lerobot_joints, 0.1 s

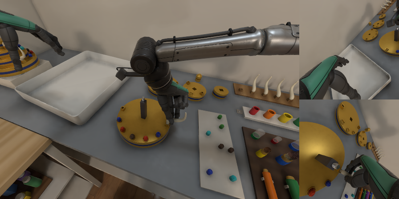R joints 122 25 -105 107 95 -107 102, 426 -94 83, -52 -19 -83, 74 -58 -34, 6, tips 15 38 124, 24 58 125, 7 58 125, -10 42 56, -22 42 51. L joints 124 71 -90 96 106 -72 -12, 563 303 223, 0 0 -100, -79 61 0, 96, tips 15 12 123, 21 -106 124, 4 -106 125, -13 -107 122, -28 -104 102. Torso joints 147. Base. Head -3 31. Camera 200 -5 405, 70 -4 -72, -5 -100 1
{"right_j1.pos": 121.9, "right_j2.pos": 25.0, "right_j3.pos": -105.4, "right_j4.pos": 106.6, "right_j5.pos": 95.0, "right_j6.pos": -107.1, "right_j7.pos": 102.0, "right_grip.pos": 6, "right_thumb_x.pos": 14.8, "right_thumb_y.pos": 37.6, "right_thumb_z.pos": 124.4, "right_index_x.pos": 23.9, "right_index_y.pos": 58.2, "right_index_z.pos": 125.5, "right_middle_x.pos": 7.1, "right_middle_y.pos": 58.1, "right_middle_z.pos": 124.9, "right_ring_x.pos": -10.1, "right_ring_y.pos": 42.3, "right_ring_z.pos": 55.9, "right_little_x.pos": -22.0, "right_little_y.pos": 41.6, "right_little_z.pos": 50.7, "left_j1.pos": 124.1, "left_j2.pos": 71.4, "left_j3.pos": -89.7, "left_j4.pos": 96.0, "left_j5.pos": 105.8, "left_j6.pos": -71.5, "left_j7.pos": -11.7, "left_grip.pos": 100, "left_thumb_x.pos": 15.1, "left_thumb_y.pos": 12.0, "left_thumb_z.pos": 123.1, "left_index_x.pos": 21.1, "left_index_y.pos": -105.7, "left_index_z.pos": 124.2, "left_middle_x.pos": 4.0, "left_middle_y.pos": -106.2, "left_middle_z.pos": 125.3, "left_ring_x.pos": -12.5, "left_ring_y.pos": -106.9, "left_ring_z.pos": 121.5, "left_little_x.pos": -28.1, "left_little_y.pos": -104.4, "left_little_z.pos": 102.2, "t1.pos": 147.4, "forward.pos": 0.0, "left.pos": 0.0, "turn_left.pos": 0.0, "pan.pos": -3.0, "tilt.pos": 31.0}

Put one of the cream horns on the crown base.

{"right_j1.pos": 122.0, "right_j2.pos": 22.6, "right_j3.pos": -107.1, "right_j4.pos": 104.2, "right_j5.pos": 96.3, "right_j6.pos": -107.5, "right_j7.pos": 102.2, "right_grip.pos": 0, "right_thumb_x.pos": 17.6, "right_thumb_y.pos": 57.5, "right_thumb_z.pos": 116.5, "right_index_x.pos": 21.8, "right_index_y.pos": 47.2, "right_index_z.pos": 121.7, "right_middle_x.pos": 6.1, "right_middle_y.pos": 49.1, "right_middle_z.pos": 120.3, "right_ring_x.pos": -10.6, "right_ring_y.pos": 41.8, "right_ring_z.pos": 56.5, "right_little_x.pos": -21.3, "right_little_y.pos": 41.7, "right_little_z.pos": 51.4, "left_j1.pos": 123.9, "left_j2.pos": 71.4, "left_j3.pos": -89.8, "left_j4.pos": 95.9, "left_j5.pos": 105.9, "left_j6.pos": -71.4, "left_j7.pos": -11.8, "left_grip.pos": 100, "left_thumb_x.pos": 15.1, "left_thumb_y.pos": 12.0, "left_thumb_z.pos": 123.1, "left_index_x.pos": 21.1, "left_index_y.pos": -105.7, "left_index_z.pos": 124.2, "left_middle_x.pos": 4.0, "left_middle_y.pos": -106.2, "left_middle_z.pos": 125.3, "left_ring_x.pos": -12.5, "left_ring_y.pos": -106.9, "left_ring_z.pos": 121.5, "left_little_x.pos": -28.1, "left_little_y.pos": -104.4, "left_little_z.pos": 102.2, "t1.pos": 148.4, "forward.pos": 0.0, "left.pos": 0.0, "turn_left.pos": 0.0, "pan.pos": -3.0, "tilt.pos": 30.9}
